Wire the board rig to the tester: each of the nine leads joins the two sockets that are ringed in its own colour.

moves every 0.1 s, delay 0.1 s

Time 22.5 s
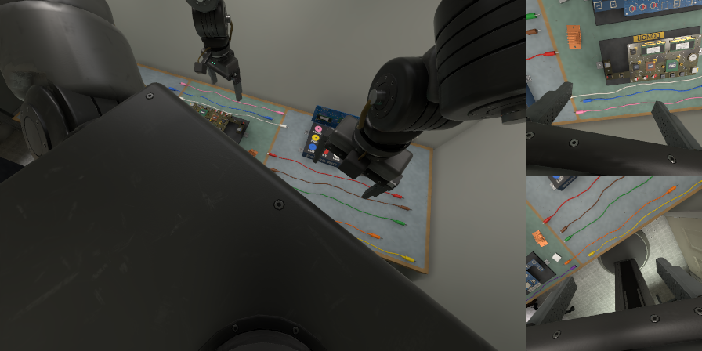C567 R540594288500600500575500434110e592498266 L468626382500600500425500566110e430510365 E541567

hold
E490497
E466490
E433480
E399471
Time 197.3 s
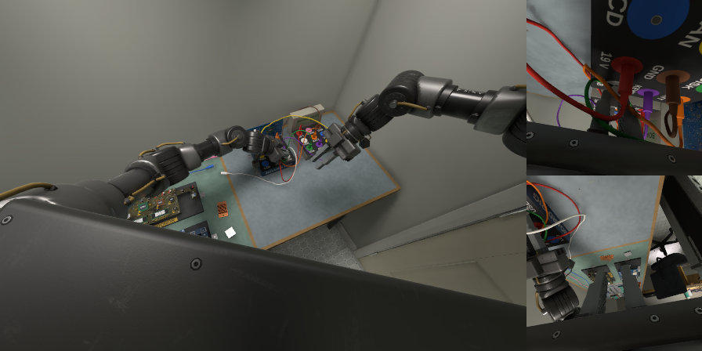C560 R542634336441577475539500408020e616555305 L526675378565570531458499591012e432613321 E512560

L499502500
L499500500
L500499500499500502510
L500499500499500501506
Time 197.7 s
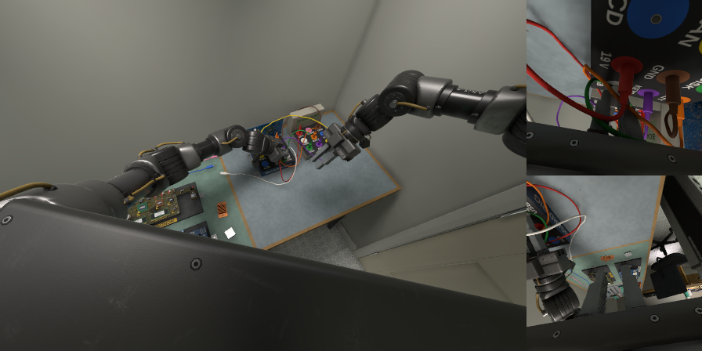C560 R541634336441577475539500408020e616555303 L525675377564571530458500591012e431613320 E512560

hold
hold
L499500500
L495501498
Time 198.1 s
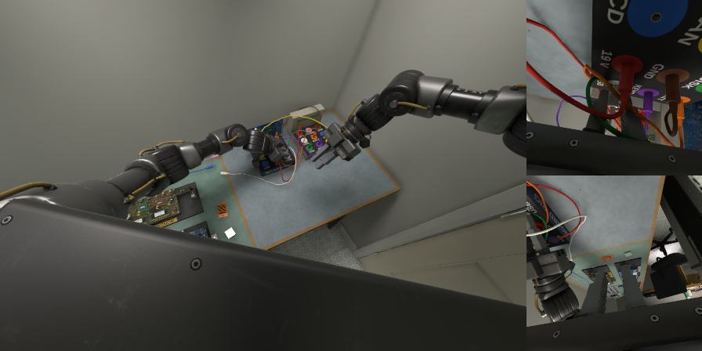C560 R542634336441577475539500408020e616555304 L526674377563572529458500591018e432612321 E512560

L491502495
L492506496
L497508498
L506507502
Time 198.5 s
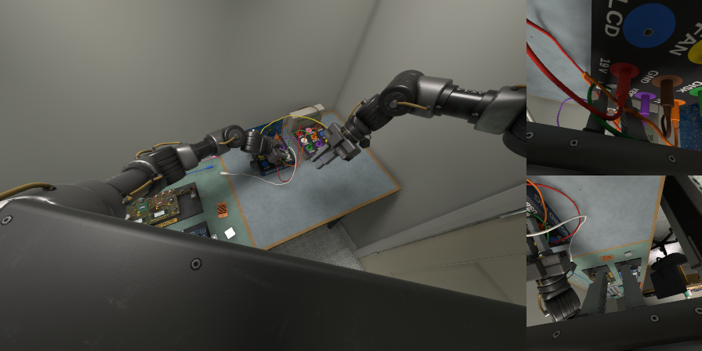C560 R542634336441577475539500408020e616555304 L523676376563572529458500591018e430613320 E512560

L514504506
L519501509
L518500509
L512500508
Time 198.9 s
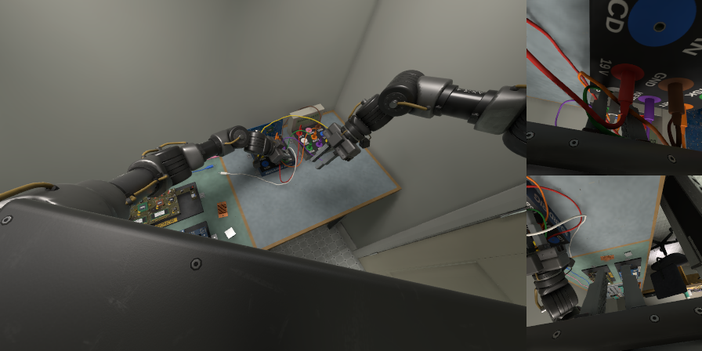C560 R542634336441577475539500408020e616555304 L528677378563572529458501591018e437612321 E512560

hold
hold
hold
L500500500
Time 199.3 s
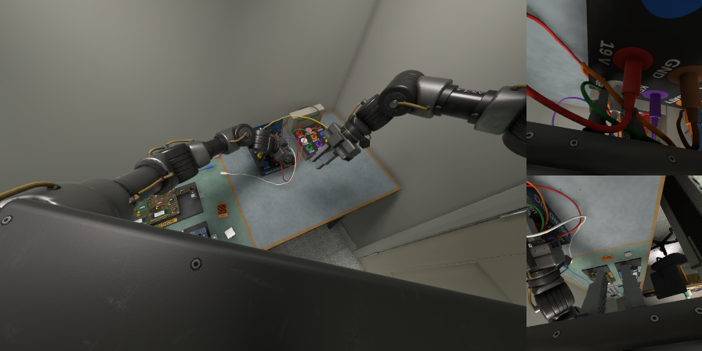C560 R542634336441577475539500408020e616555304 L530677380563572529458500591018e439612321 E512560

hold
L499499499
L493497497
L488495495
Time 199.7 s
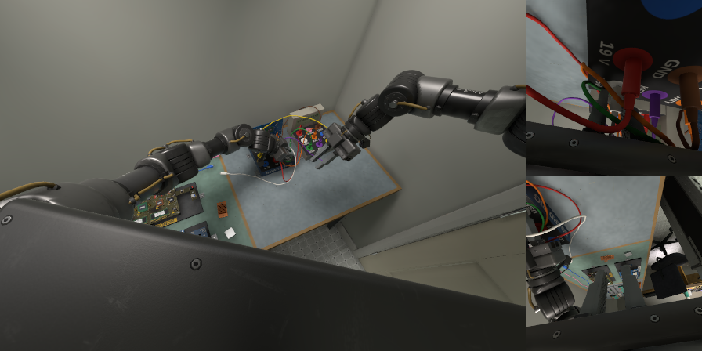C560 R542634336441577475539500408020e616555303 L530677379563572529458500591018e437612321 E512560

L487493494
L490494494
L495496497
hold
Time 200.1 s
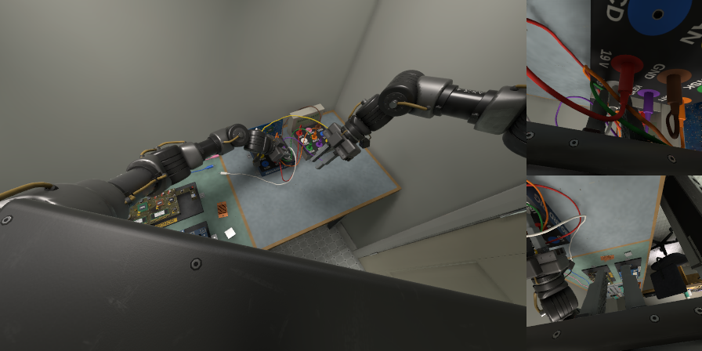C560 R542634336441577475539500408020e616555304 L526675377563572529458500591018e432613320 E512560

hold
L500500500500500500482
hold
hold
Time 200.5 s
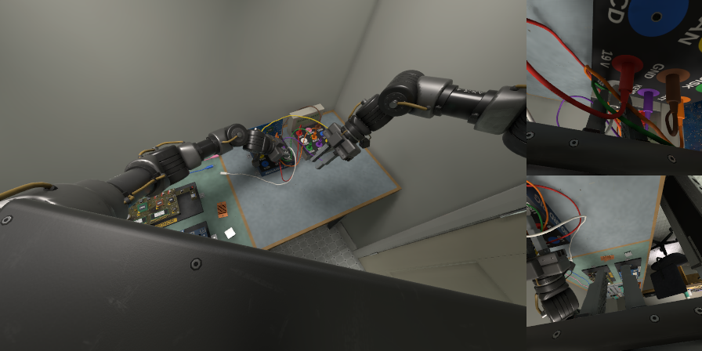C560 R542634336441577475539500408020e616555303 L526674377563572529458500591015e432613320 E512560

hold
L500501500
L500502500
L500507500
L500515500
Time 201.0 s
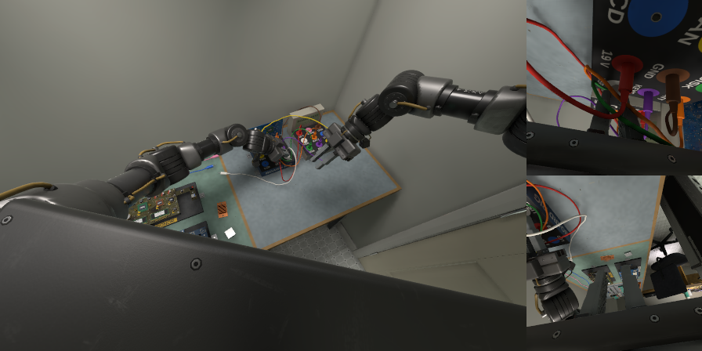C560 R542634336441577475539500408020e616555304 L526674378563572529458500591012e432613321 E512560

L500521500
L500522500
L499517499
L499508499
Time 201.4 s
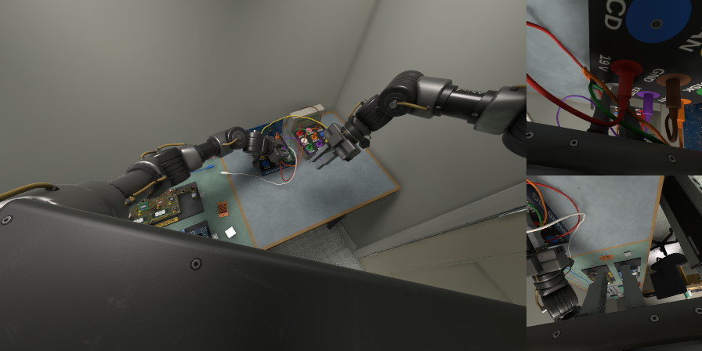C560 R542634336441577476539501408020e616555305 L526676379565569531458500591012e433614321 E512560

L499502499
L499500499
L499499499
hold
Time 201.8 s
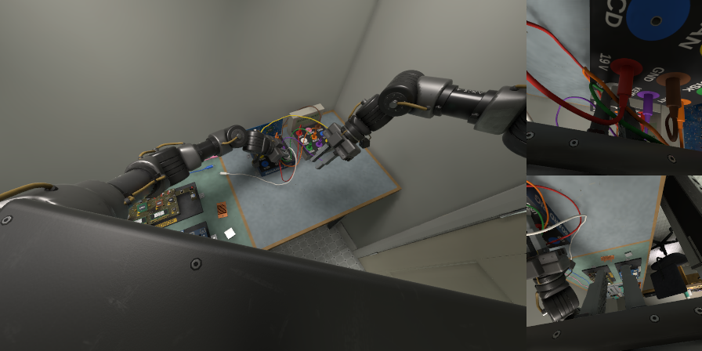C560 R542634336441577475539500408020e616555303 L526675377564571529458500591012e432613320 E512560

hold
hold
L499498499500500500510
L499498499500500500506e498497503
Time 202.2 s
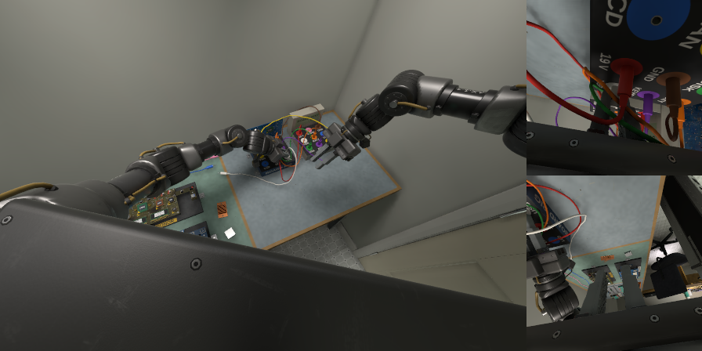C560 R542634336441577475539500408020e616555303 L526675377563572529458500591012e432613320 E512560

hold
hold
hold
L498498499
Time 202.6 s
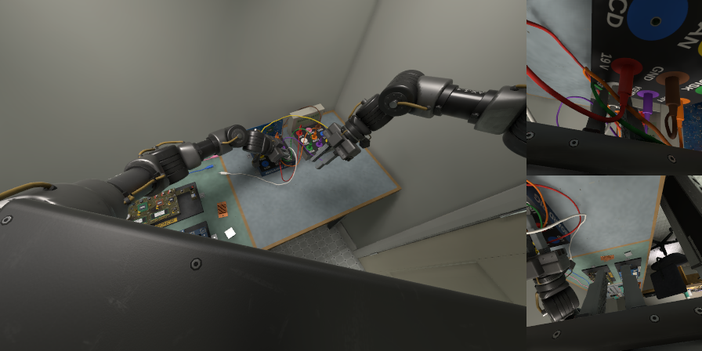C560 R542634336441577475539500408020e616555304 L526675377563572529458500591018e432612321 E512560

L495495498
L492491496
L490486495
L489472495501501501500
